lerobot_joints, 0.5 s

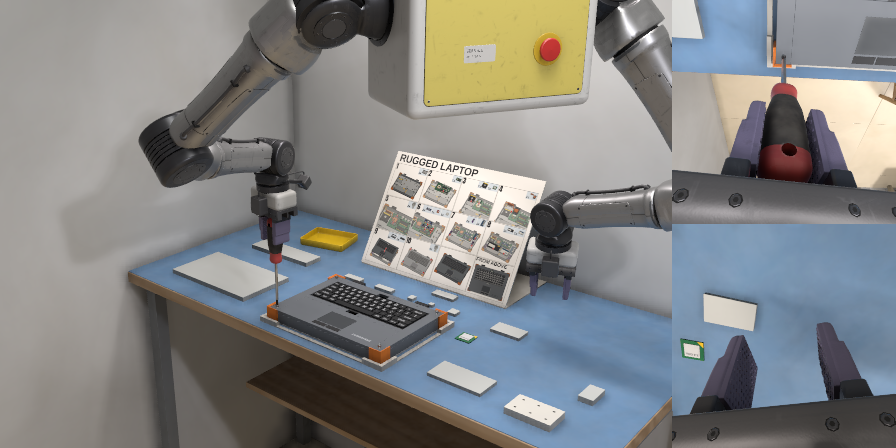R joints -34 25 -16 113 1 -69 66, 171 -281 119, 14 -11 -98, -62 -79 0, 52. L joints 35 37 -67 91 48 -78 -19, 455 217 200, 0 0 -100, -93 -38 0, 31. Torso joints 655. Base. Camera -1154 623 829, 89 -30 -34, -32 -95 -1
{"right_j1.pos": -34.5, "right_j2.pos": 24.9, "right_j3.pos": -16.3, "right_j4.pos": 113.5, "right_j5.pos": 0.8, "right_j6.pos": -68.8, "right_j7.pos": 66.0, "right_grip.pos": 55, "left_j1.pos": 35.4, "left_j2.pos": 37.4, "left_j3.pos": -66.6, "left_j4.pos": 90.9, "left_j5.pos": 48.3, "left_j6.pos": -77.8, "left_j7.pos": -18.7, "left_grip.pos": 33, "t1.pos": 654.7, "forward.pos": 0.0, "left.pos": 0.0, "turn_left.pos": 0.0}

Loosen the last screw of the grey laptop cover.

{"right_j1.pos": -34.5, "right_j2.pos": 24.9, "right_j3.pos": -16.3, "right_j4.pos": 113.3, "right_j5.pos": 0.8, "right_j6.pos": -68.7, "right_j7.pos": 66.0, "right_grip.pos": 55, "left_j1.pos": 26.3, "left_j2.pos": 32.8, "left_j3.pos": -51.6, "left_j4.pos": 90.5, "left_j5.pos": 40.8, "left_j6.pos": -84.4, "left_j7.pos": 43.0, "left_grip.pos": 0, "t1.pos": 655.6, "forward.pos": -0.1, "left.pos": -0.1, "turn_left.pos": 0.0}
